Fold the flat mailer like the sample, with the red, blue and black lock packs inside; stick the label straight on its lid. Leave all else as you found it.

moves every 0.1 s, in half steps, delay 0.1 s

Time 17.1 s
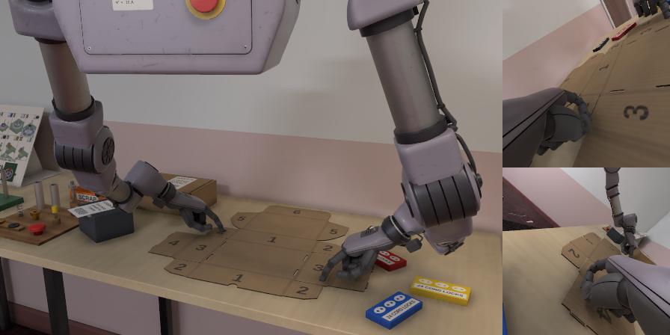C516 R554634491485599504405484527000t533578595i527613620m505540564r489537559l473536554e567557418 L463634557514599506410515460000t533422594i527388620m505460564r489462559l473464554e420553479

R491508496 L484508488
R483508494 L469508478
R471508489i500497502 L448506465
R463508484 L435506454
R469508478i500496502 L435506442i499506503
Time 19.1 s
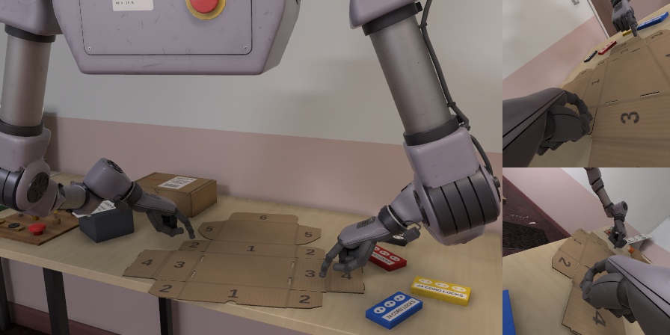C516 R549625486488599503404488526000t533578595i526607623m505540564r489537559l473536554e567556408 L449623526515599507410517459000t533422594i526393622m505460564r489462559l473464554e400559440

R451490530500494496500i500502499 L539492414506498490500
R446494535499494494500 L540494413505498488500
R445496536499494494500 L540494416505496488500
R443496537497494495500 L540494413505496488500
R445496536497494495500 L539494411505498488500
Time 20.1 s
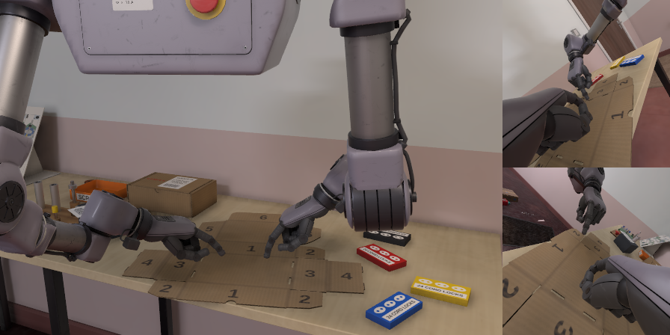C516 R520622504498600500401498515000t533578595i526610621m505540564r489537559l473536554e542562428 L471619480533593517418537457000t533422594i526390621m505460564r489462559l473464554e416548393

R470498517 L523498455503498494500
R490500506
R499500503500498500500
L498500501
R500500500500500500500
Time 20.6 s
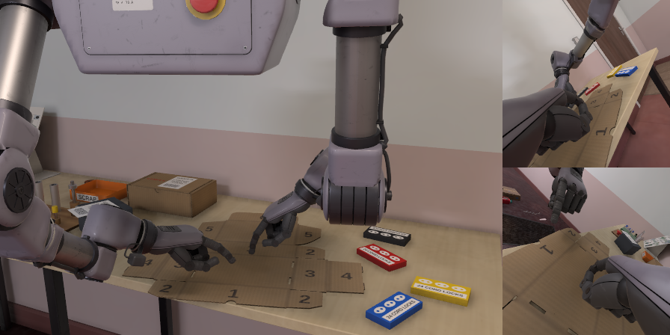C516 R515621508500600500401500513000t533578595i526610621m505540564r489537559l473536554e539562430 L475618472536591519420541457000t533422594i526390621m505460564r489462559l473464554e421545388

hold
hold
Rt500498503
Rt498482517i500498502m500501502
Rt493452530i500497502m500501505r500501502l500500501
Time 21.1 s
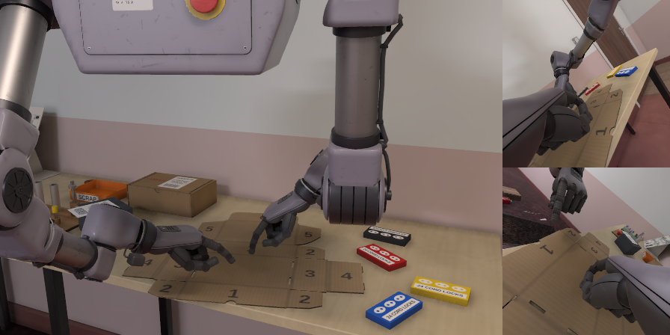C516 R515621508500600500401500513000t533573601i526610622m505540564r489537559l473536554e539562430 L475618472536591519420541457000t533422594i526390621m505460564r489462559l473464554e420545389

Rt487427526i500495503m500501507r500501504l500501503
Rt485434511m500503508r500502506l500501504
Rt489456497m500502505l500501504
Rt494479495m500502503
Rr500501501
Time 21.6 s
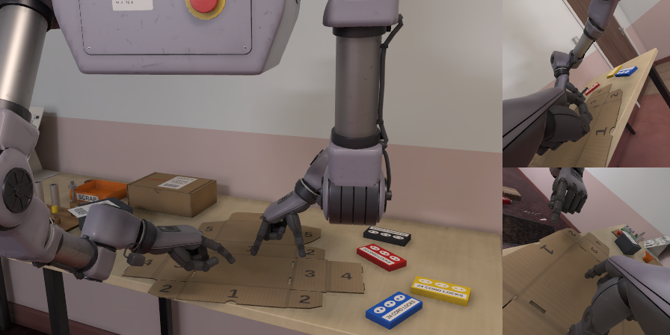C516 R515621508500600500401500513066t517493625i526605625m505543573r489539565l473537559e539562430 L475618472536591519420541457000t533422594i526390621m505460564r489462559l473464554e420545389

Rt499497499
Lt500503503
Lt499518517i500501501m500499502r500500501
Lt494543529i500503502m500499505r500499503l500500501
Lt489567527i500505503m500499507r500499504l500499503
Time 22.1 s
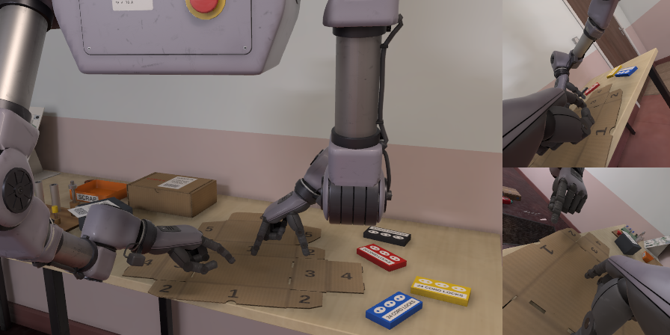C516 R515621508500600500401500513072t515488623i526605625m505544574r489540566l473537559e539562430 L475618472536591519420541457000t532432606i526391622m505459565r489462559l473464554e420545389

Lt486562513m500497508r500498506l500499504
Lt488547499m500498505l500499504
Lt493526495m500498503
hold
hold
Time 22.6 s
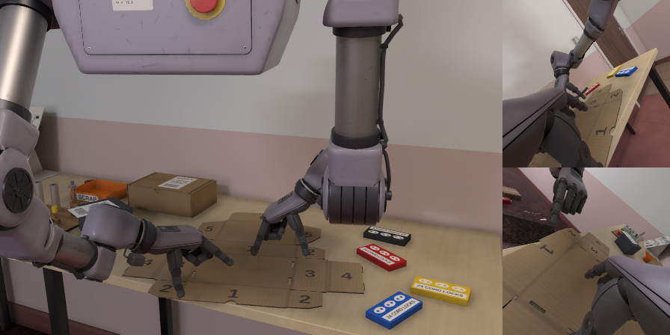C516 R515621508500600500401500513072t515488623i526605625m505544574r489540566l473537559e539562430 L475618472536591519420541457070t516511623i526395625m505456574r489460566l473463559e420545389

hold
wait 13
R499520503500502500500t500508502i500497501 L496528509500502500500t499491502i499505501
R498538508500506500500t500510501i500494501 L493554516500506500500t499488502i499509501
R498542508i499491501 L492560514t500486501i499511500
R498534505t500505500i499491500 L495550507t500488496i499510500
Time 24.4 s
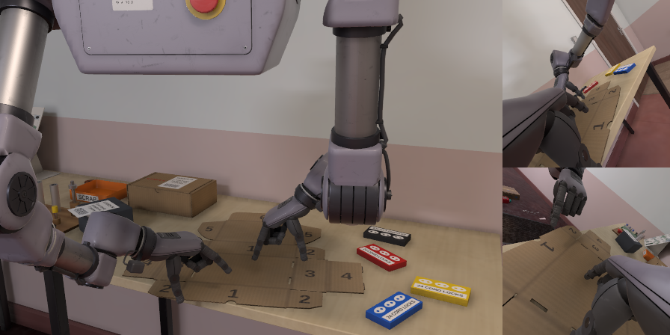C516 R515626508500600500401500515063t515495624i526601626m505544574r489540566l473537559e539562431 L474624473536591518419541458061t515505624i525401626m505456574r489460566l473463559e420548393

R500520500t500506500i500496500 L500530500t500490491i499509495
Ri500496500 Lt500491487i499510490
Rt500508501i500493501 Lt500491488i499509487
R499504498t500521500i498480500m500500497r500500498l500501498 Lt500496493i500504493
Rt501532498i497468498r500500497l500500497 Lt500497497i500504494
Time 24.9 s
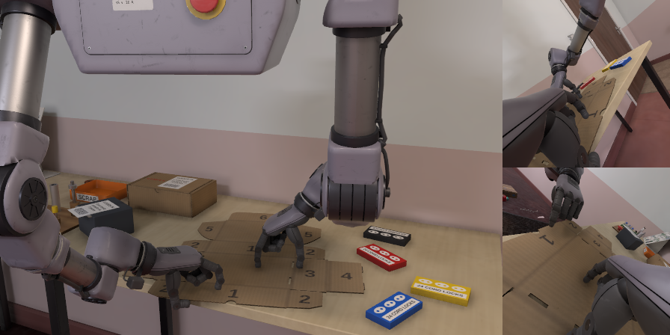C516 R514630509500600500401500516051t515502624i525592626m505544574r489540566l473537559e539562433 L473631474536591518418541459032t515485610i524420614m505456574r489460566l473463559e421551397

Rt501528497i498472497m500500497r500500497 Lt500498500i500502500
R502510496t501507499i500491499m500500497r500500497l500500498 L499500498t500500499i500500499
R502514496t500490501i501509501m500500497r500500497l500500498 Lt500500499i500501498
R500518496t499484502i501515502m500500497r500500497l500500498
R500520496t499482502i502517502m500500497r500501497l500500498 Li500501499
